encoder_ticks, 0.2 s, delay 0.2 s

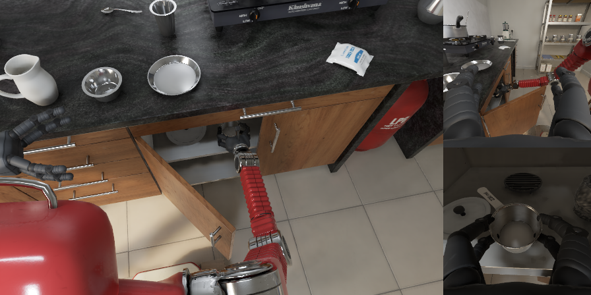R joints 27 18 -7 66 32 -16 75, 712 -357 73, 89 4 -46, 5 -100 0, 70, tips 18 -45 146, 18 41 143, -18 38 143, -18 -42 143. L joints 38 31 -5 126 -73 70 -124, 460 81 549, 8 -99 -7, -100 -8 -1, 126, tips 18 74 147, 18 -74 147, -18 -74 147, -18 74 147. Torso joints 214. Camera 88 -201 1094, 47 -9 -88, -19 -98 0
2360,2253,1973,2802,2416,1864,2906,70,18,-45,146,18,41,143,-18,38,143,-18,-42,143,2486,2395,1995,3480,1217,2846,633,126,18,74,147,18,-74,147,-18,-74,147,-18,74,147,214

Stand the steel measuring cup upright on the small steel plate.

2189,2263,2013,3100,2356,1750,2961,55,18,-35,146,18,20,139,-18,21,141,-18,-20,138,2486,2396,1995,3481,1216,2846,634,126,18,74,147,18,-74,147,-18,-74,147,-18,74,147,214
